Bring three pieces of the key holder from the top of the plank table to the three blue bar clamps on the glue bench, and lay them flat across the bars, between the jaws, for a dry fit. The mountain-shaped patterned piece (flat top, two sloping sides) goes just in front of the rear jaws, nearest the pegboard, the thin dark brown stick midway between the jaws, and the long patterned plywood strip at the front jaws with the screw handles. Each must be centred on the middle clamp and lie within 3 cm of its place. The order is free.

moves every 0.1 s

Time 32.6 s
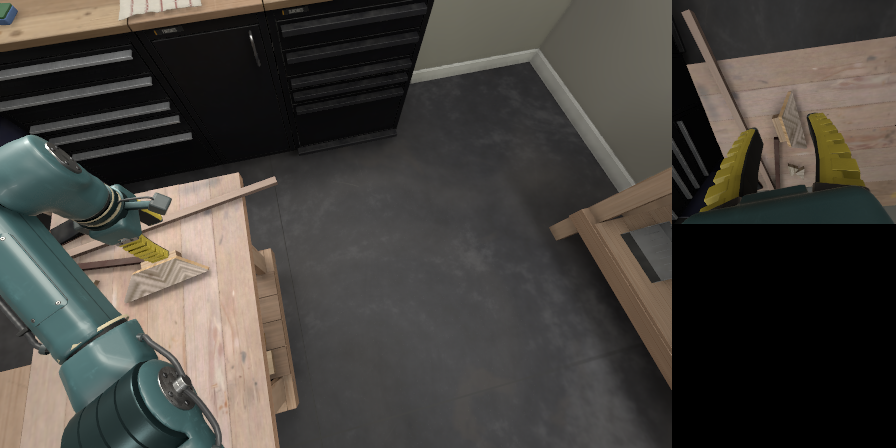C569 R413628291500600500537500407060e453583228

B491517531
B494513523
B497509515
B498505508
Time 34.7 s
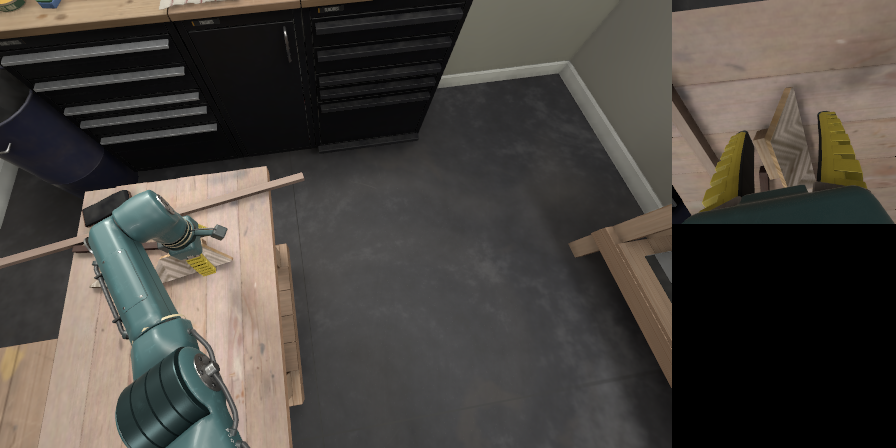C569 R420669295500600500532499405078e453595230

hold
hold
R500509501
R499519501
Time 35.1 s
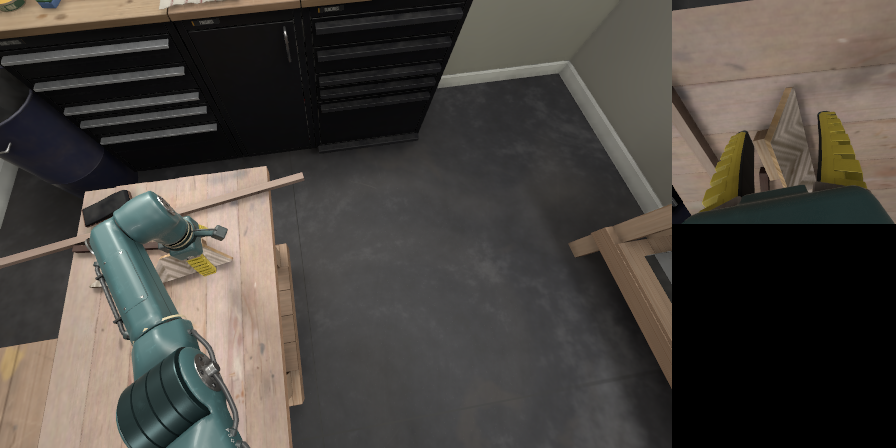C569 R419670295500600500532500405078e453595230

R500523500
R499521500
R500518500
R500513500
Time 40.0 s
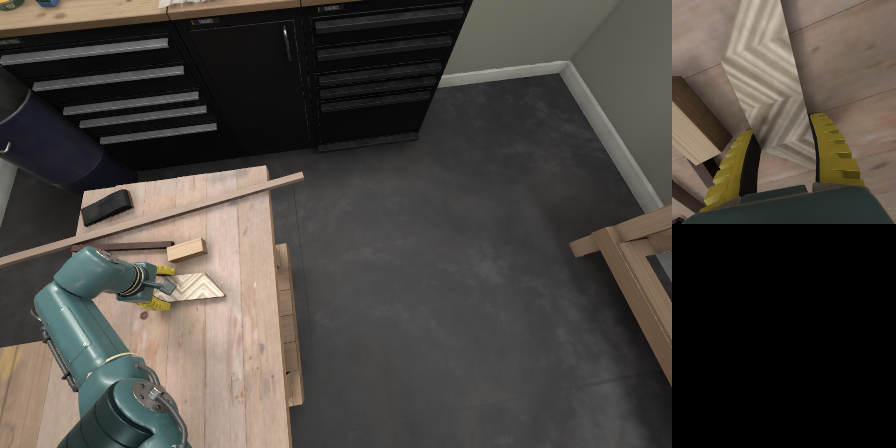C569 R392680273500600500507500400062e439596221

R500498500500500500490
R500491500
R500481500500499500500
R500470501500490500500
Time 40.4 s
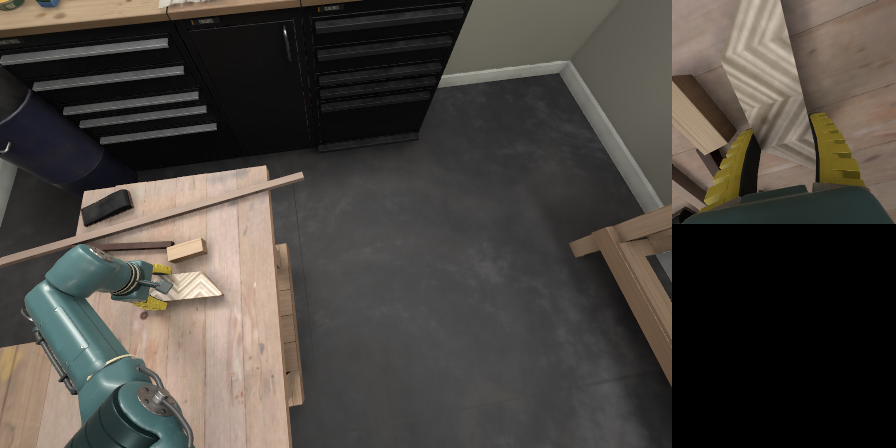C569 R392675273499600500509500400062e440596220

R501461501500480499500
R503452504500471499500
R505447507499465499500
R508446511499462499500
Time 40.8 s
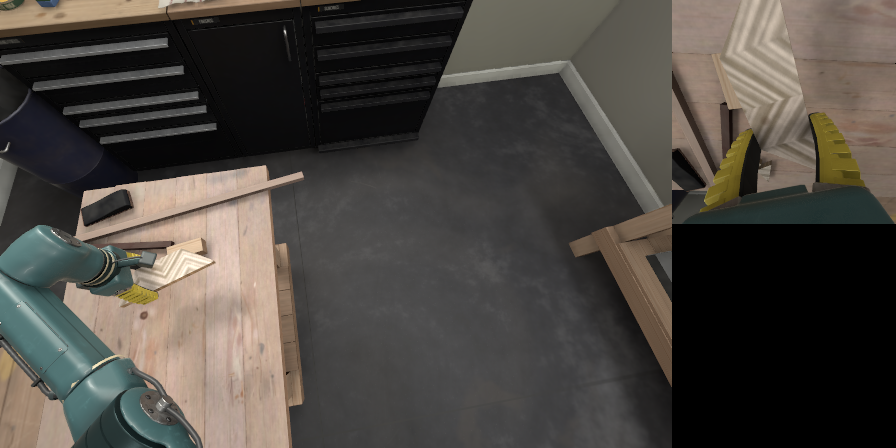C569 R394655276499600500551500414062e443593219

R510446514499461500500
R511446514500461500500
R510448514500463499500
R508458511500469499500
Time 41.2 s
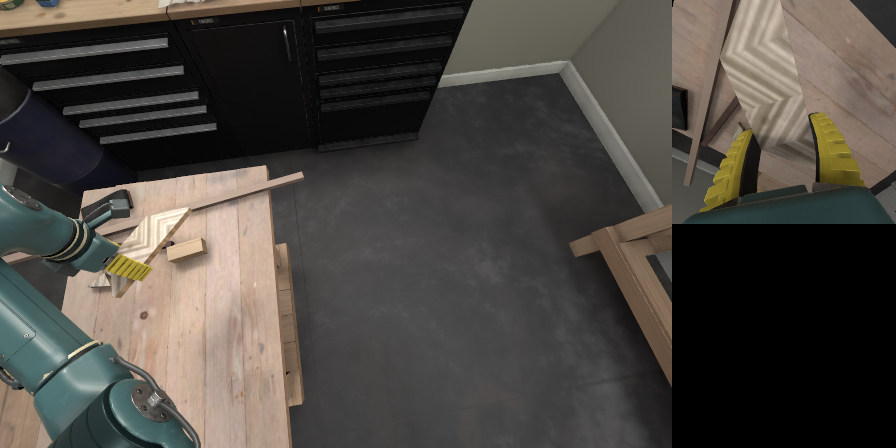C569 R398633281499600500588501453062e445586222

R506470509500478499500
R504484504500488499500
hold
hold
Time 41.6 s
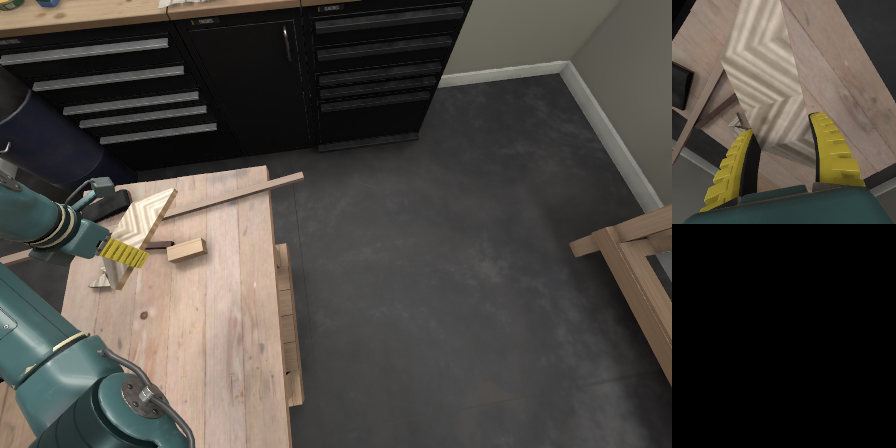C569 R400627283500600500595500468062e444582224

hold
hold
B501498496
B502494490
B504490483
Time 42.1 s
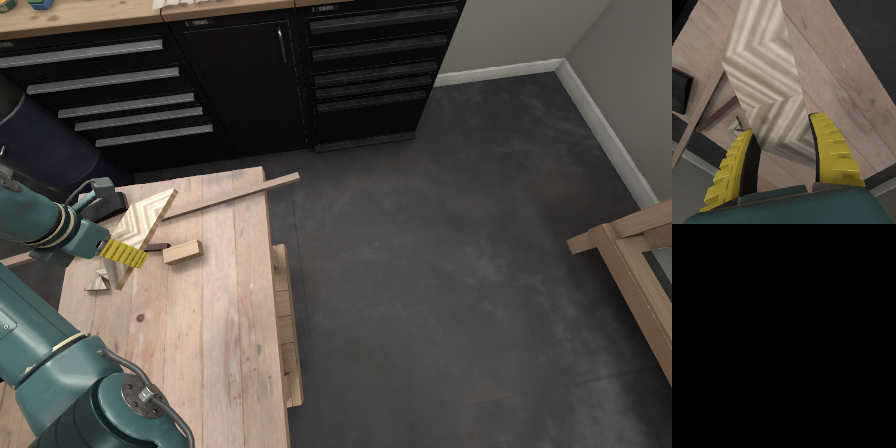C569 R400627283500600500595500467062e443582224

B506486476
B508482468
B510477462
B513473456
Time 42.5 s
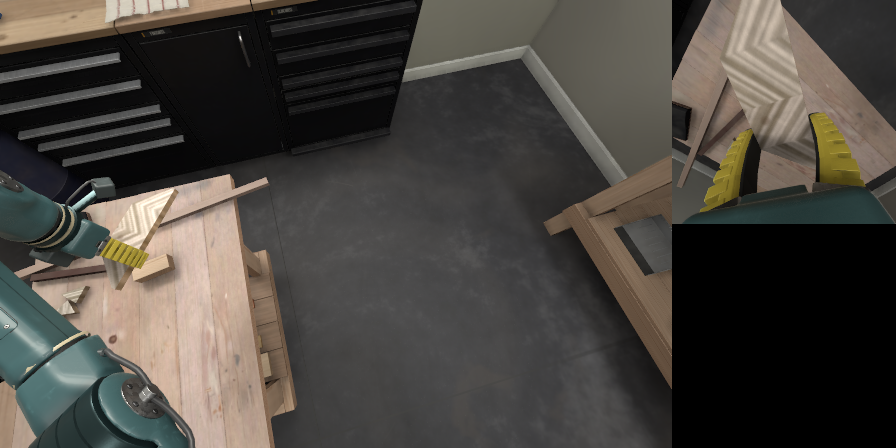C569 R400627283500600500595500467062e442582223

B516469449
B519466443
B523462438
B528460434
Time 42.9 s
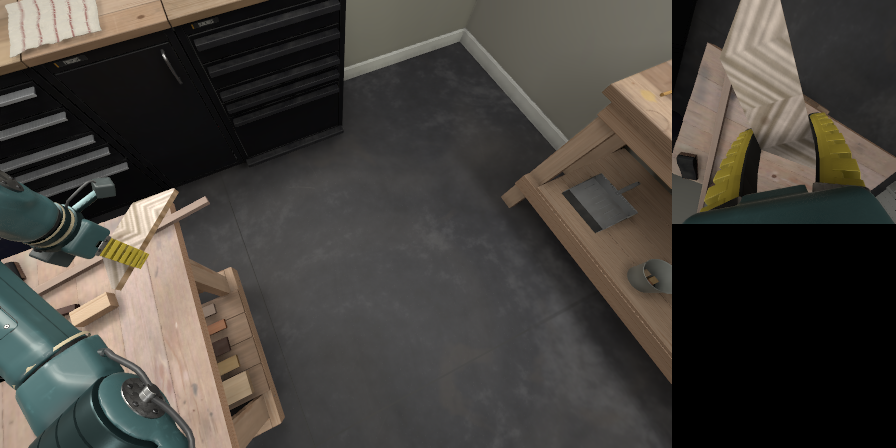C569 R400627283500600500595500467062e441582222

B533457429
B537456425
B542455422
B546455420
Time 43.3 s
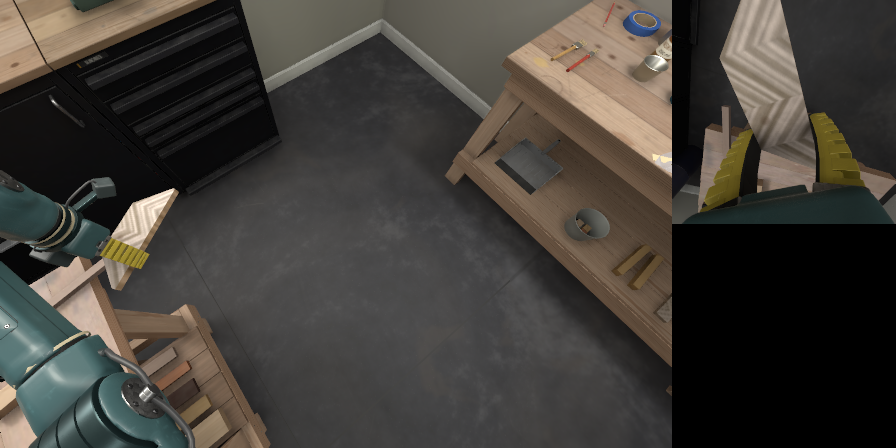C569 R400627283500600500595500467062e440582221

B551456417
B556459415
B559461414
B561464414
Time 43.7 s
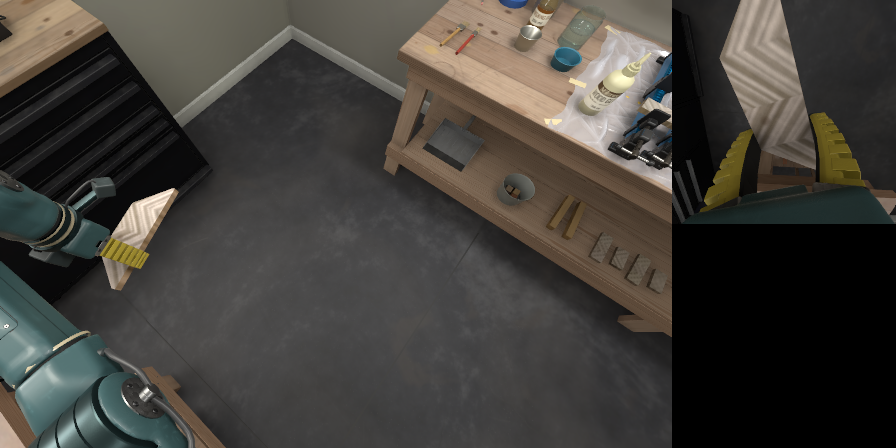C569 R400627283500600499595500467062e440582220

B563469415
B564474416
B564479417
B562484419
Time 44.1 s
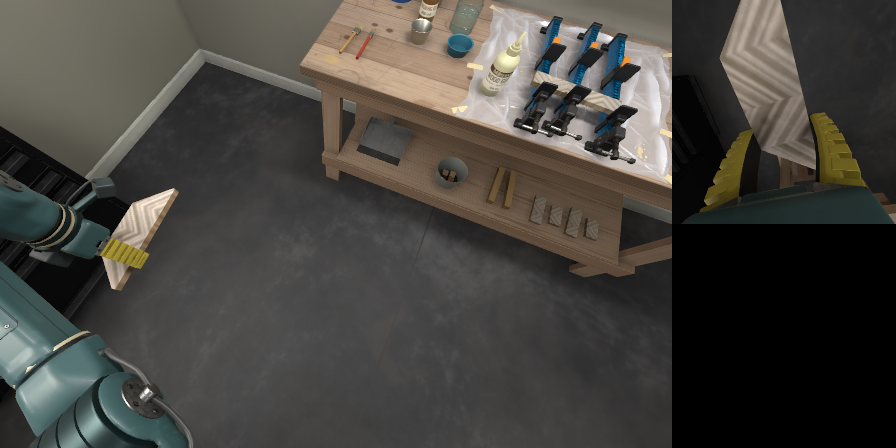C569 R400627283500600499595500467062e442582219

B560488422
B557491425
B553495429
B549499433
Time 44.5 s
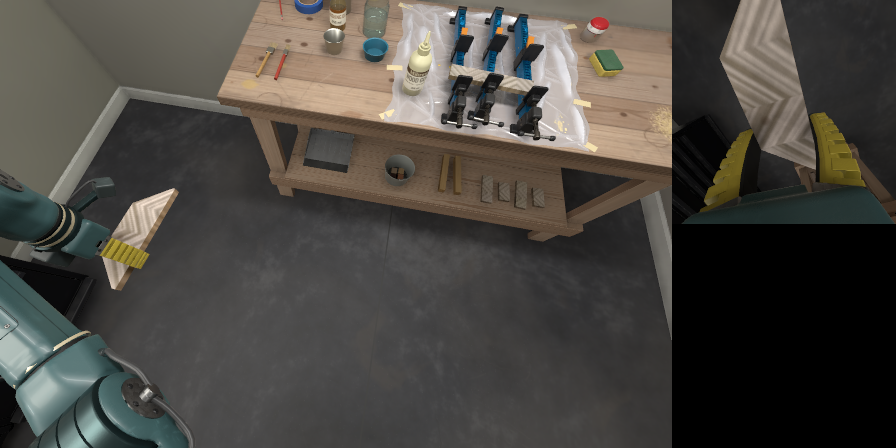C569 R400627283500600499595500467062e443582220

B544501438
B539503444
B534504450
B529505455
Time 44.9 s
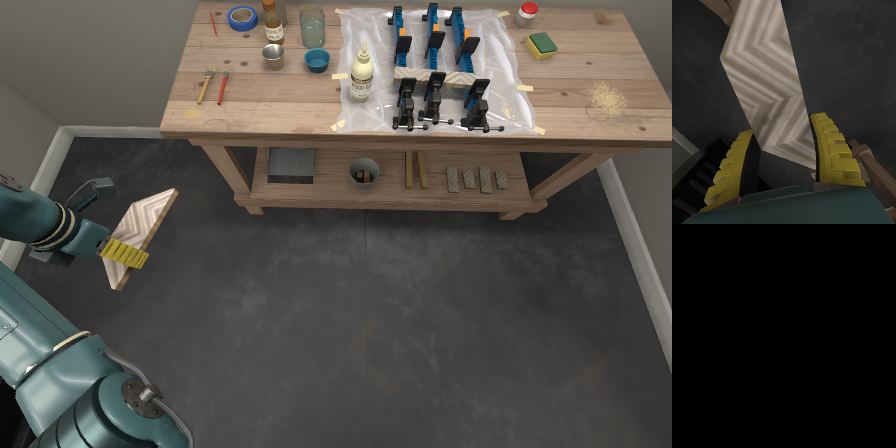C569 R400627283500600500595500467062e443582222

B524505461
B520504468
B515504476
B510503483
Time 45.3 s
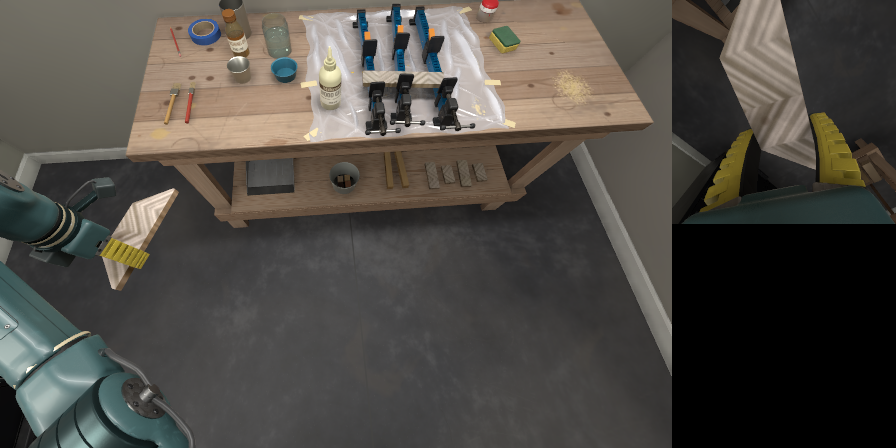C569 R400627283500600500595500467062e444582223

B506502490
B503501495
B504501495
B508502489
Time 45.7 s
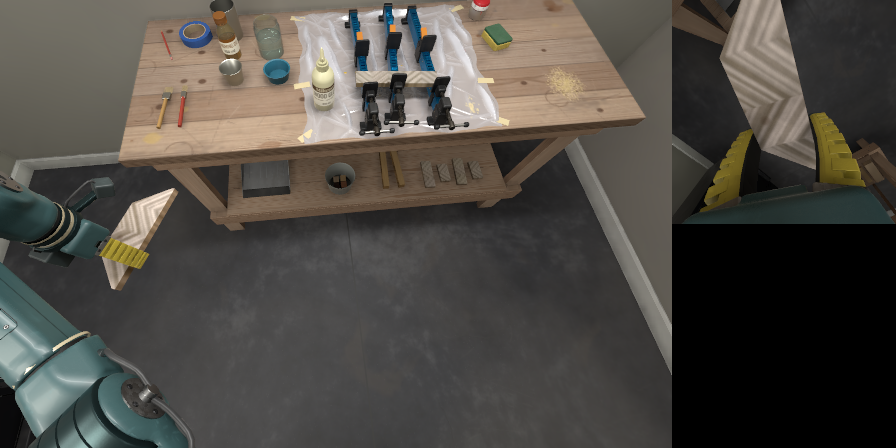C569 R400627283500600500595500467062e444582223

B514505481
B520507474
B525509467
B530512460
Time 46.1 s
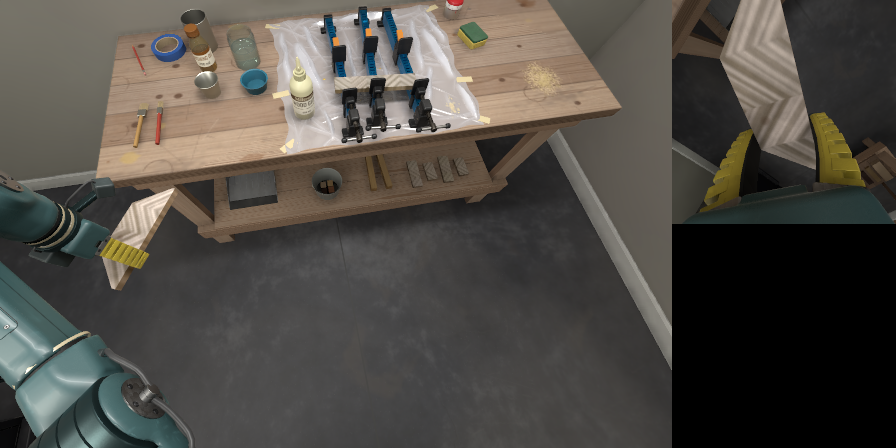C569 R400627283500600500595500467062e444582222

B535515454
B540518448
B544521443
B548525438
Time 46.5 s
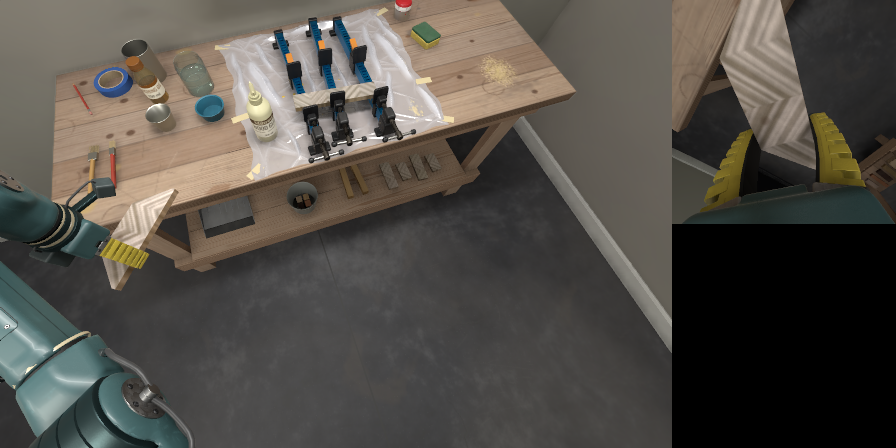C569 R400627283500600500595500467062e444582220

B551531433
B553536429
B554540426
B554544424
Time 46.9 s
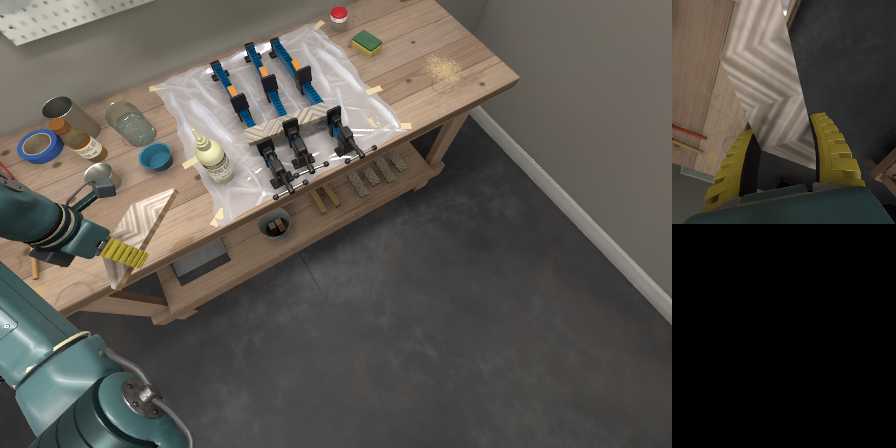C569 R400627283500600500595500467062e445582220

B553549422
B551554421
B548557420
B544559420
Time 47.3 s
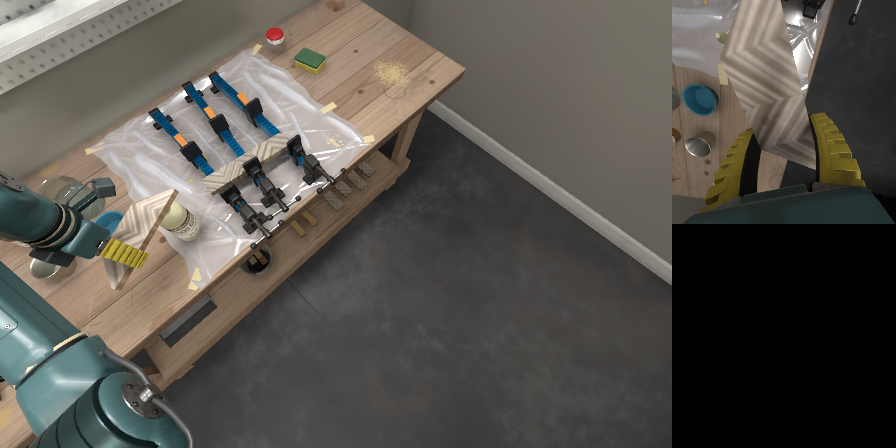C569 R400627283500600500595500467062e446582220

B540560421
B536561423
B531560425
B525559427
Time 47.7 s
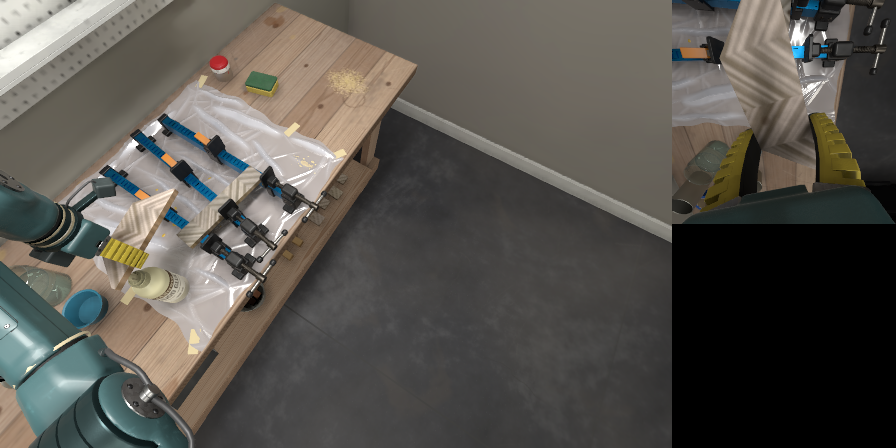C569 R400627283500600500595500467062e446582221

B520556431
B517553435
B513549440
B509544445
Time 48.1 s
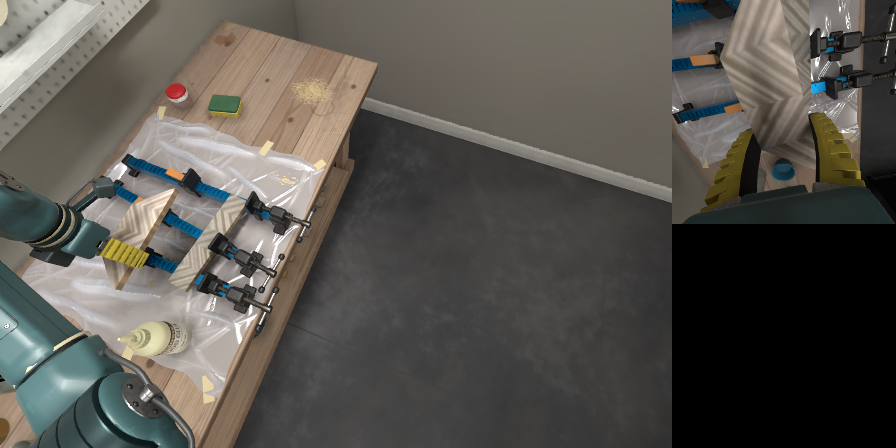C569 R400627283500600500595500467062e446582222

B506539450
B504534456
B502528463
B501522469
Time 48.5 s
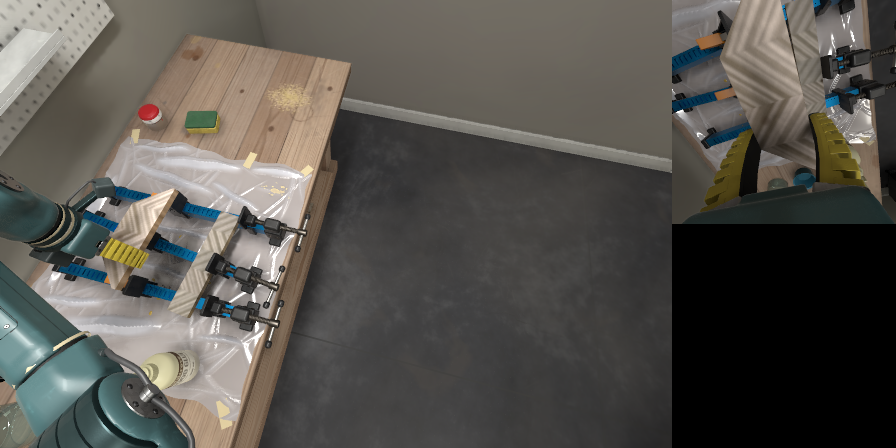C569 R400627283500600500595500467062e445582223

B500517476
B500510484
B500504491
hold
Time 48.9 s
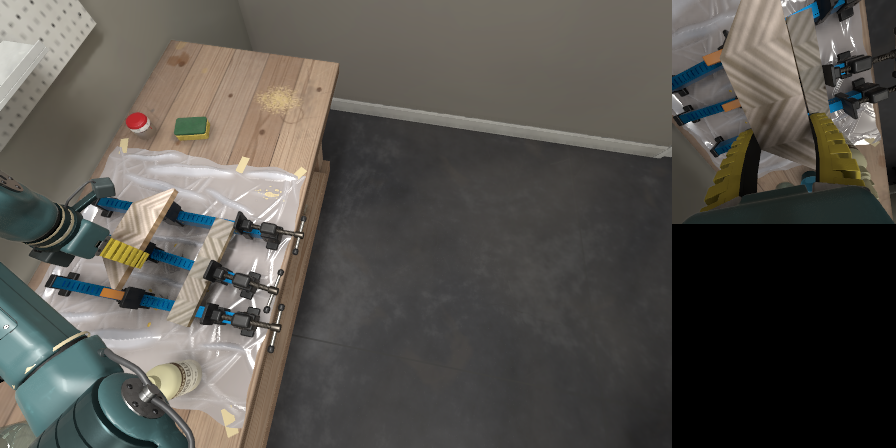C569 R400627283500600500595500467062e444582224

hold
hold
hold
R496508499
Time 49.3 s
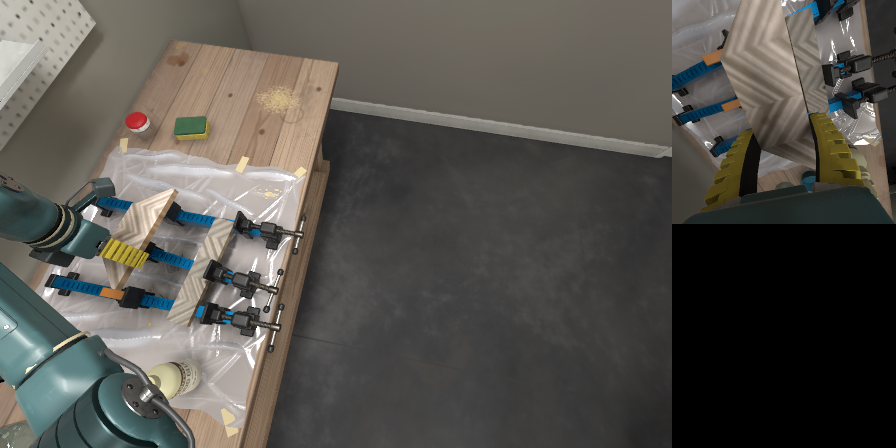C569 R399627283500600500595500467062e444582224

R491517498500499500500
R487527497500498500500
R485531498501497500500
R487537497
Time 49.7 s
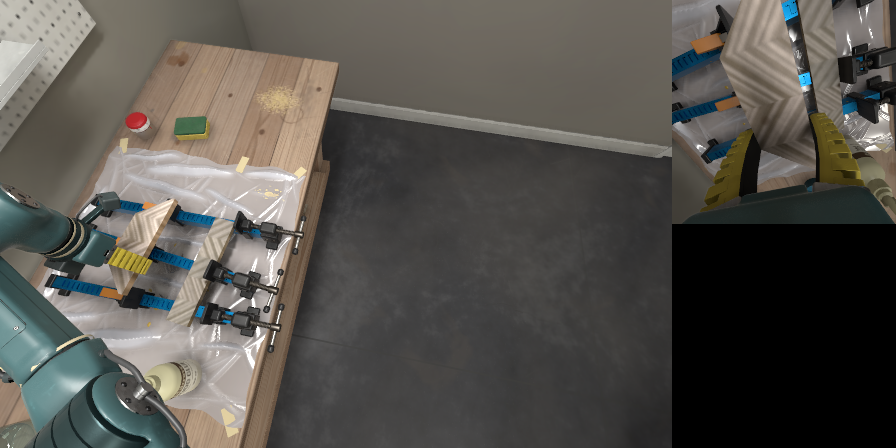C569 R394639282501600500596499470062e441584224

R489538498501499501500
R494540499
R497538500
R497534501
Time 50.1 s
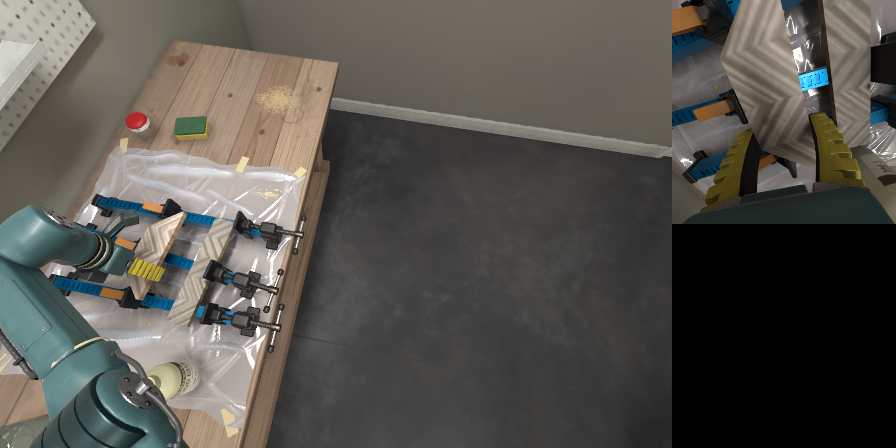C569 R392656281500600500596500471062e439588224

R496528501
R496520501
R498515501
R499511501
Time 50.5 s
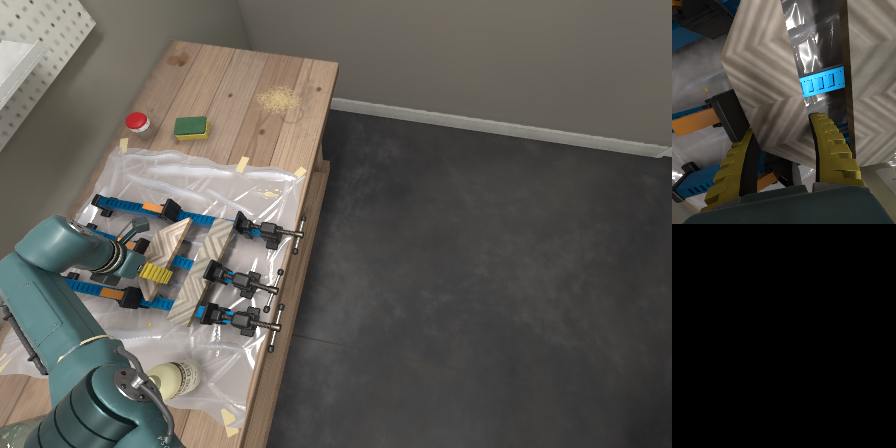C569 R391665281500600500596500471062e437589226

R499509501
R500505500e500506500
Re501506499
hold
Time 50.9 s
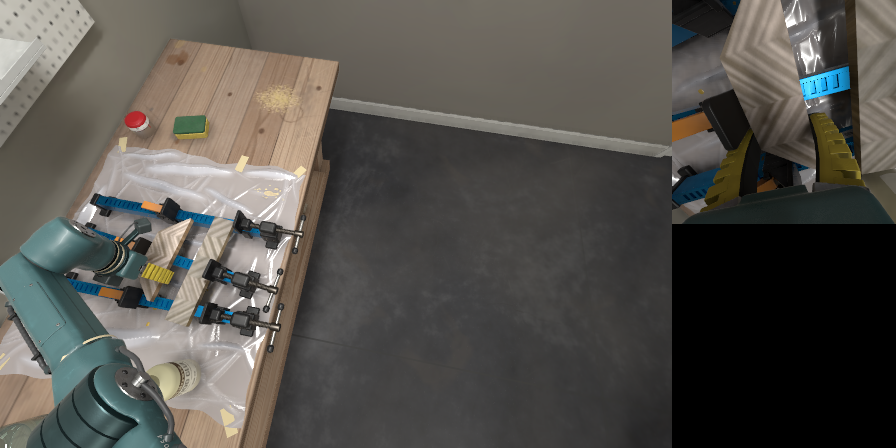C569 R391666282500600500596500471062e437589226

hold
R500500500500500500510
R500501500500500500509
R500500500
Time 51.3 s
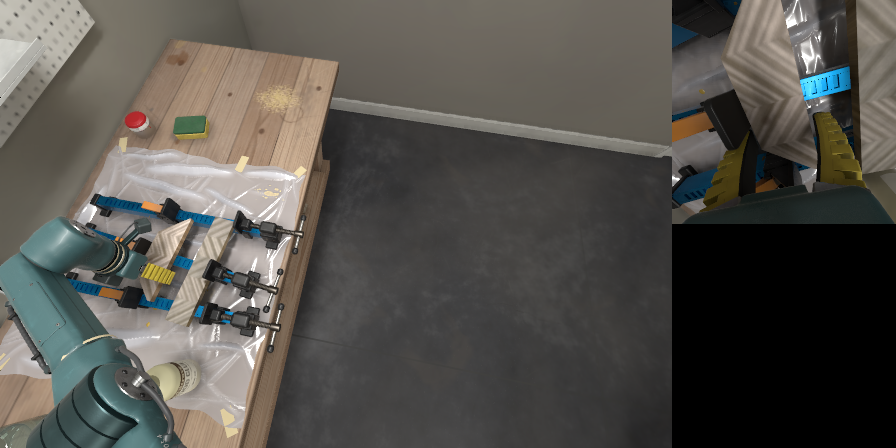C569 R390666282500600500596500471072e437589226

hold
R500499500
R500492500
R500483500
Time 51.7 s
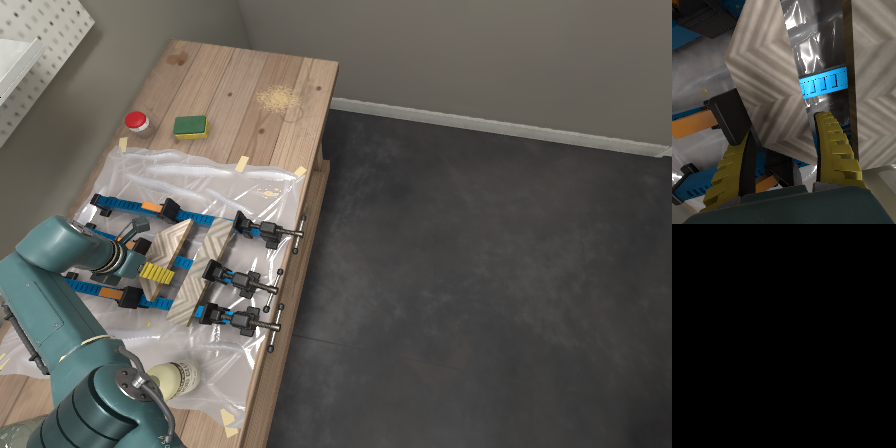C569 R391663282500600500596500471072e437589226

R500474500500502500500
R500469500500505500500
R500467500500511500500
R501468500499516499500
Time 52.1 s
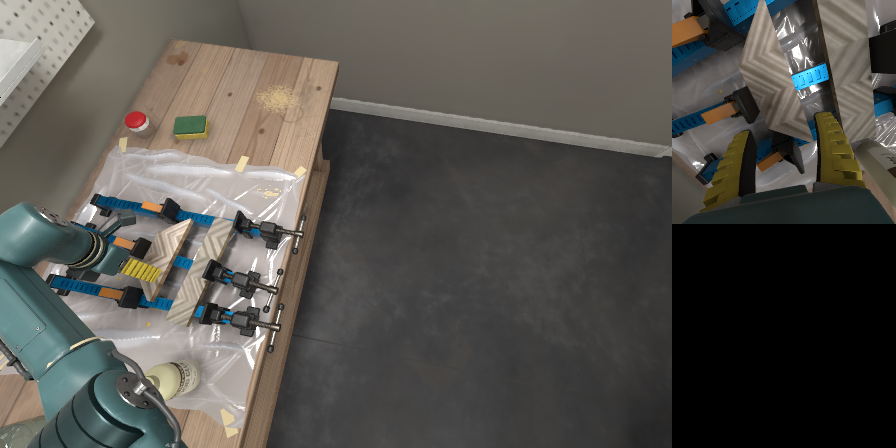C569 R391650282499600500592501460072e439588224

R503469502499518499500
R507470503500518500500
R512472503500518500500
R515473505500518499500
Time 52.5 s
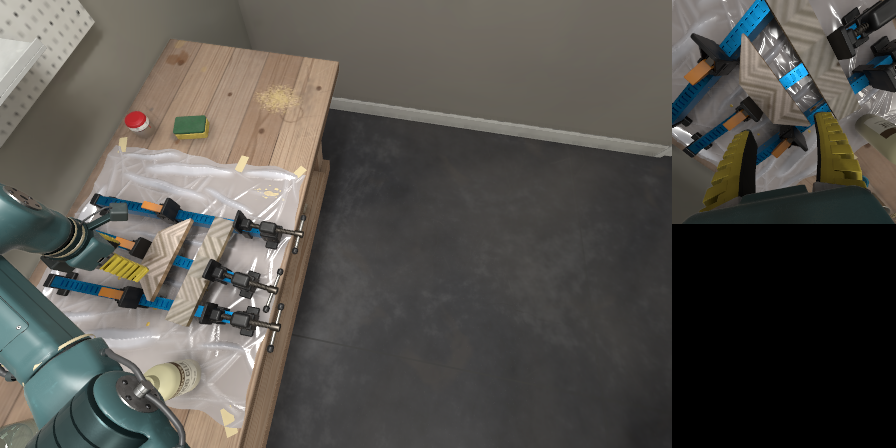C569 R394638283500600500578501437072e441585224

R517474507500518499500
R518476506499518500500
R517479505499516500500
R514483505500514499500
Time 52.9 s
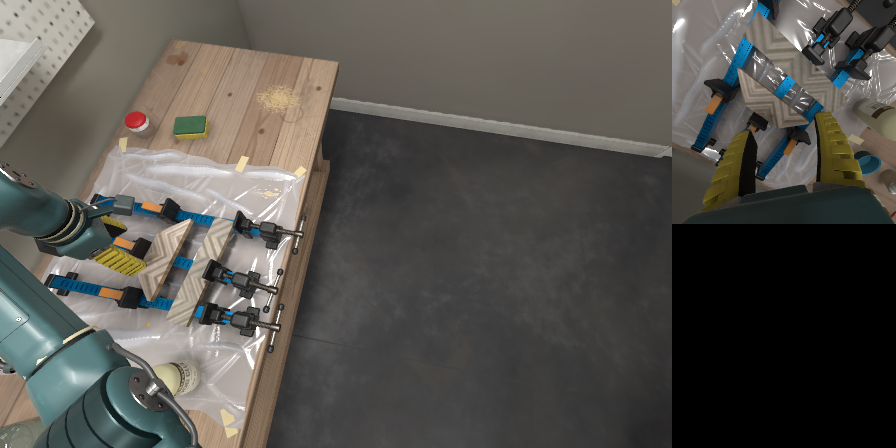C569 R401628285500600500560500420072e444583225

R508490502500508499500
hold
hold
hold
hold
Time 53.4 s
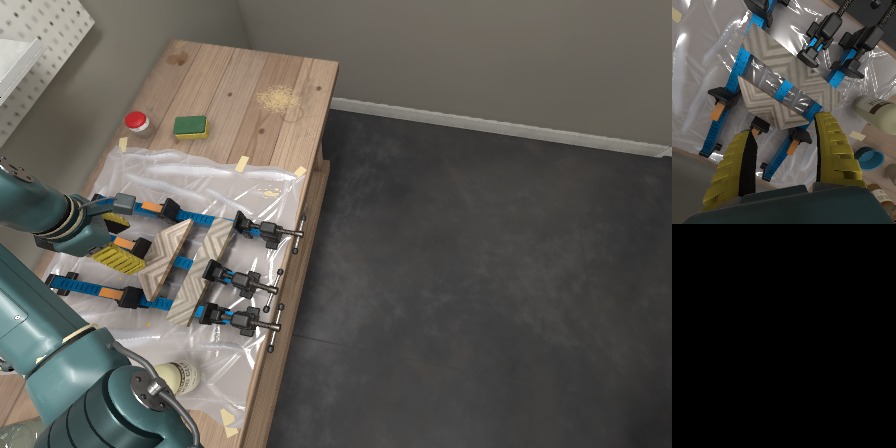C569 R403626286500600500556500417072e445583226

B500497501
B501492504
B501487507
B500481510
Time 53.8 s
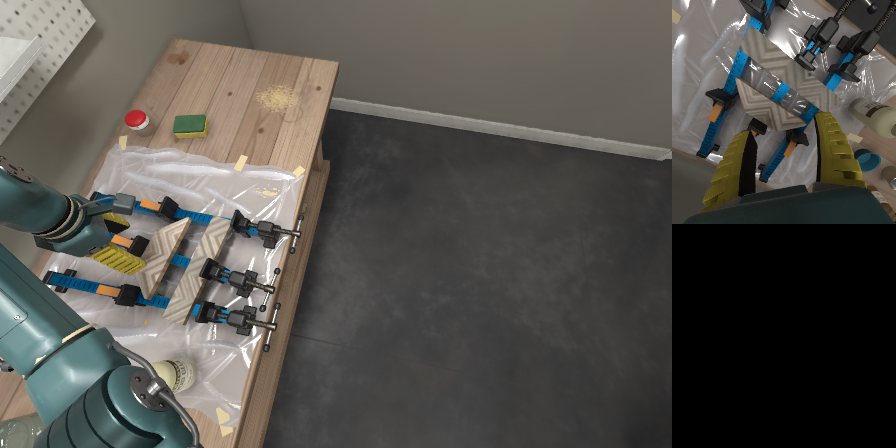C569 R403626286501600500556500417072e445583226

B500476513
B501470516
B500465518
B499460520
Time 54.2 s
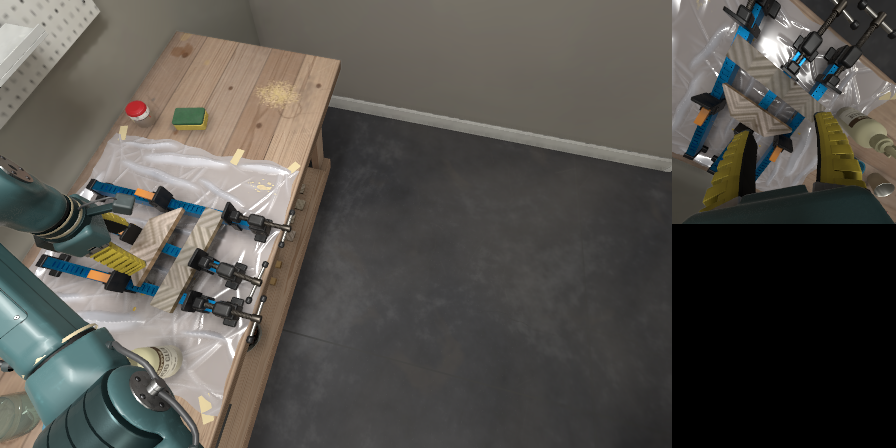C569 R403626286501600500556500417072e443583227

B499456523
B498451525
B497447528
B496443530
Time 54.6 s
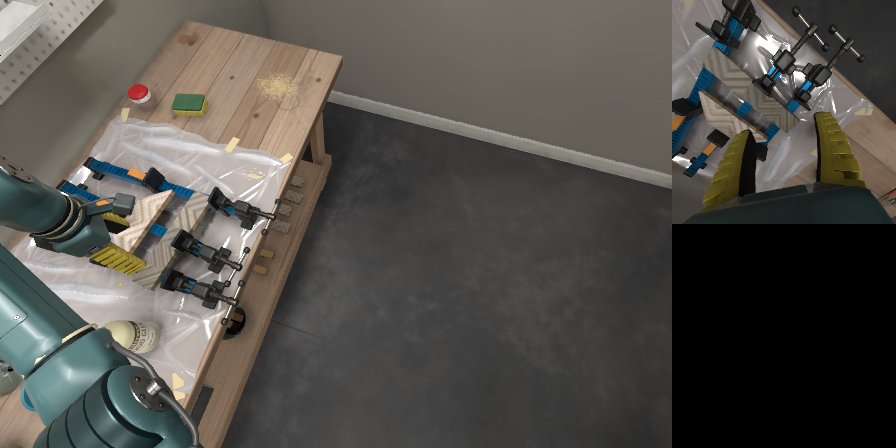C569 R403626286501600500556500417072e442583227

B494439531
B492436532
B490433534
B488431535
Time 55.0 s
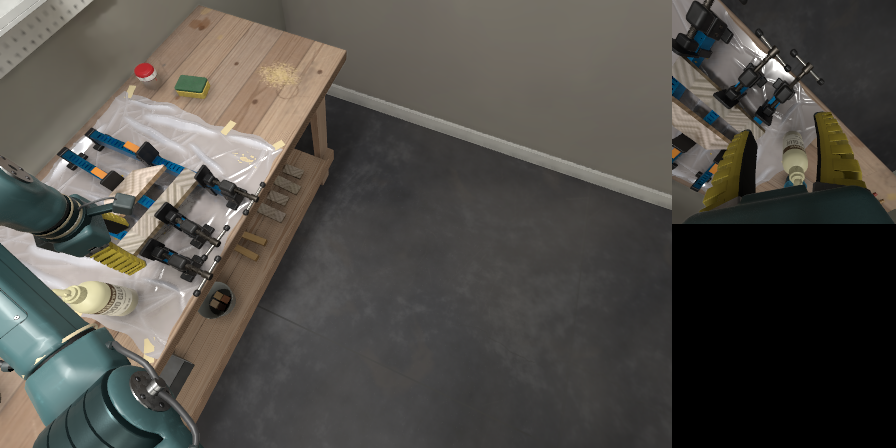C569 R403626286501600500556500417072e442583228

B486429536
B484428537
B482428538
B480428538
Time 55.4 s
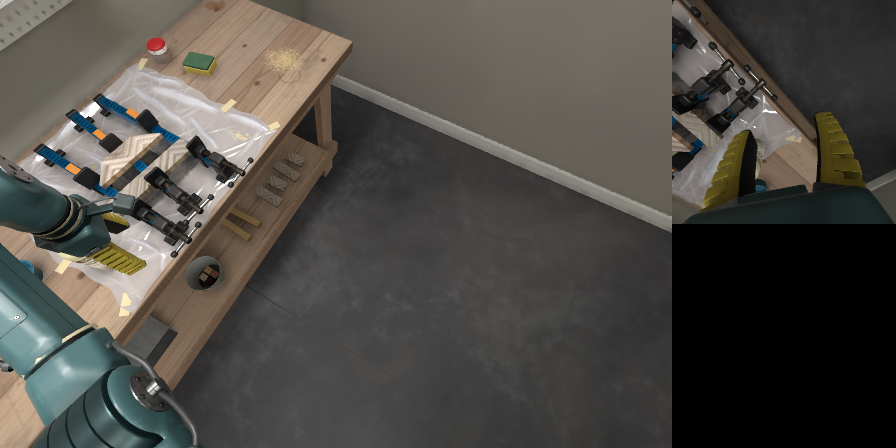C569 R403626286501600500556500417072e442583228

B477428537
B475429537
B474430537
B473433537
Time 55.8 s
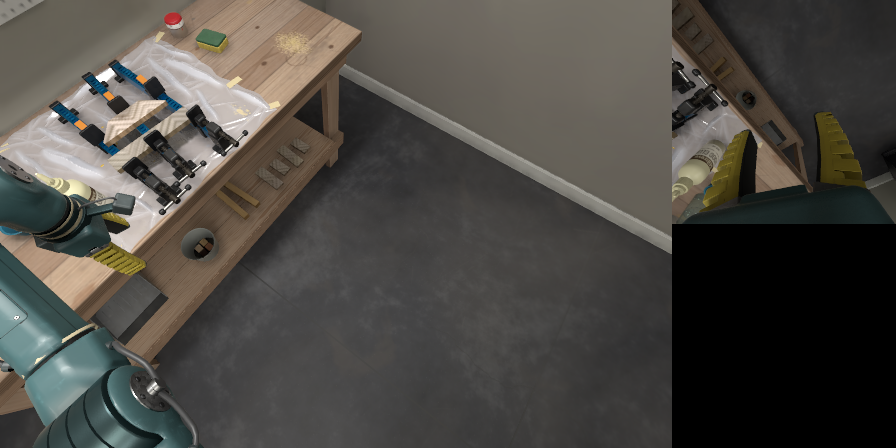C569 R403626286501600500556500417072e442583229

B471436536
B471439534
B471441533
B470445531
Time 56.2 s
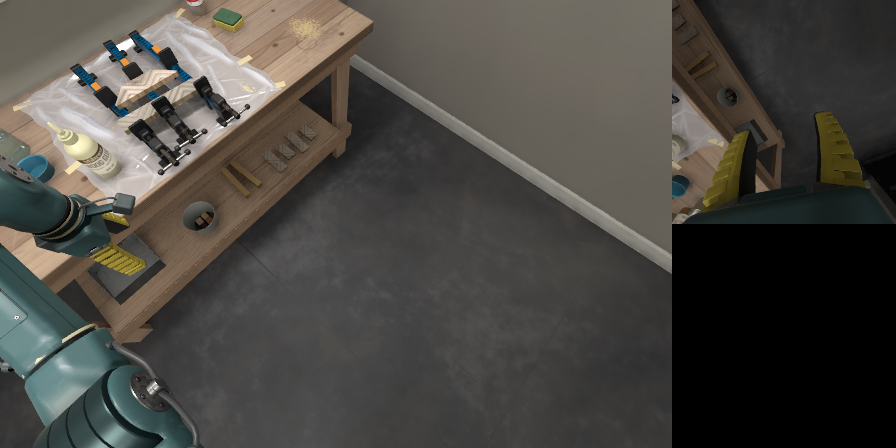C569 R403626286501600500556500417072e443583228

B470449530
B472453528
B474458526
B475462523
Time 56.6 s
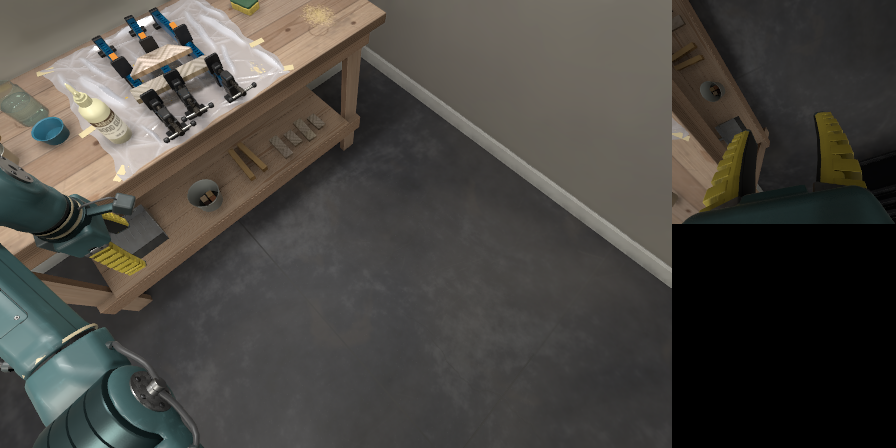C569 R403626285501600500556500417072e444583228

B477467521
B479471519
B482475516
B485480513
